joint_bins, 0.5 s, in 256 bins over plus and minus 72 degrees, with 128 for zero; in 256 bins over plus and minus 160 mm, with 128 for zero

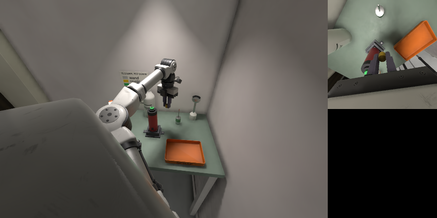R joints -87 107 82 72 77 103 4, 626 447 1123, -1 1 -100, 13 -99 -1, 19. Torso joints 670. Base. Head 46 35. Camera 231 63 1479, 57 59 -57, 72 -69 0

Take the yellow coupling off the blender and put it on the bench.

135 116 138 137 137 115 124 22 128 128 128 128 128 128
